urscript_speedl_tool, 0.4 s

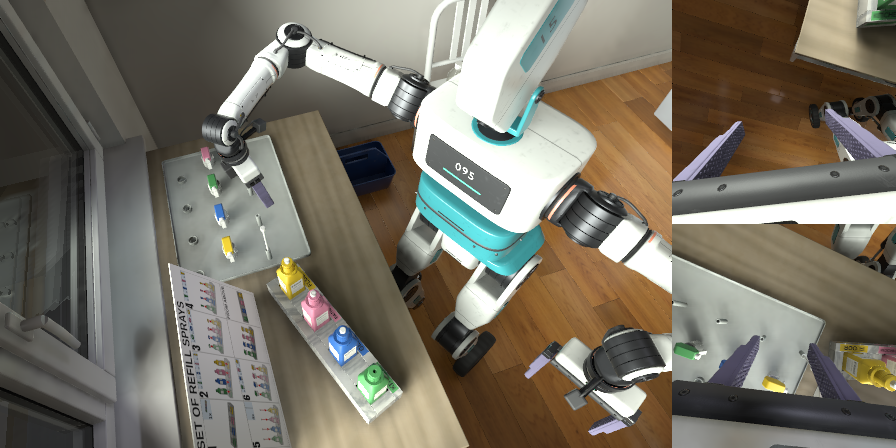R -221 950 748, 17 98 11, 55 0 -84, 76. L 412 914 210, 0 100 0, -67 0 74, 128. Base. Camera 1168, -2 83 56, 100 2 0

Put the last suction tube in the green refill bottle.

speedl(in_tool([-0.002, 0.003, -0.002, 0.00, 0.00, 0.00]), a=5) # right
rq_move(103) # right
speedl(in_tool([-0.003, -0.001, -0.001, 0.00, 0.00, 0.00]), a=5) # left
rq_move(0) # left
set_base([0.000, 0.000, 0.319])
